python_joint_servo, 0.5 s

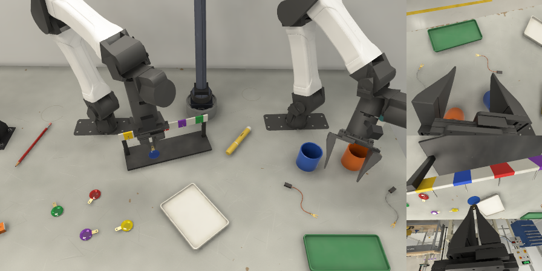R joints 47 -18 122 56 101 28, 229 -134 111, 36 12 -92, -30 96 1, 7. L joints -37 -24 143 44 53 116, 322 331 108, 55 -34 -76, -53 -85 0, 75. Camera 741 -18 743, -65 2 -76, 3 100 0
right.servo_j([0.823, -0.320, 2.136, 0.976, 1.756, 0.492])
right.gripper.move(0.007)
left.servo_j([-0.652, -0.425, 2.501, 0.770, 0.920, 2.029])
left.gripper.move(0.075)

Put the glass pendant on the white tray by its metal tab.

right.servo_j([0.770, -0.048, 2.030, 0.617, 1.744, 0.307])
right.gripper.move(0.004)
